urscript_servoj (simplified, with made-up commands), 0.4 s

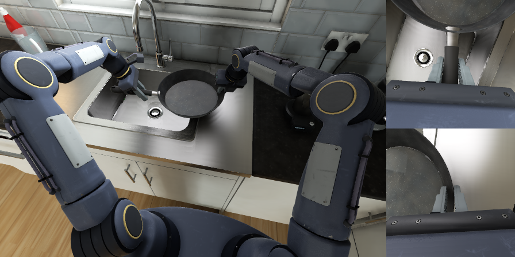R joints -12 55 15 64 -31 50 20, 650 13 82, 31 24 -92, 26 -95 -16, 13. L joints 27 37 13 72 -3 67 -90, 558 325 82, 11 -40 -91, -96 -28 0, 26. Torso joints 536. Camera 46 16 629, 57 12 -81, 20 -98 0
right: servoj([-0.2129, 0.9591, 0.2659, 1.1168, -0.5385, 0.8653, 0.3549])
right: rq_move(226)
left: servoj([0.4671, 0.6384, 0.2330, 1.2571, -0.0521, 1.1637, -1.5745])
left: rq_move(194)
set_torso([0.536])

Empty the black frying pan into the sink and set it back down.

right: servoj([-0.3402, 1.1420, 0.2551, 0.8277, -0.5560, 0.9493, 0.3377])
right: rq_move(255)
left: servoj([0.5283, 0.7237, 0.2175, 1.0336, -0.0603, 1.2647, -1.6483])
left: rq_move(254)
